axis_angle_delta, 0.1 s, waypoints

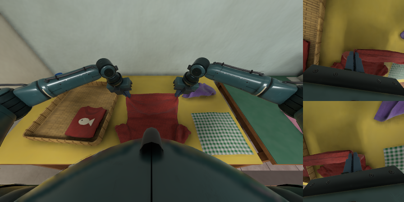R 512 -148 163, 21 20 -96, 4 -98 -20, 3. L 508 135 161, 20 -22 -96, -6 -98 21, 4. Base. Head 0 50. Camera 106 0 589, 64 0 -77, 0 -100 0

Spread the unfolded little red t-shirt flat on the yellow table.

right position: 3.1 0.0 -3.1; rotation: -0.71 -0.64 -0.30 2.1; gripper: 0.5
left position: 3.1 0.0 -3.1; rotation: -0.91 0.32 -0.28 1.0; gripper: 0.4
base: 0.0 0.0 0.0
head: 0.0 -0.2
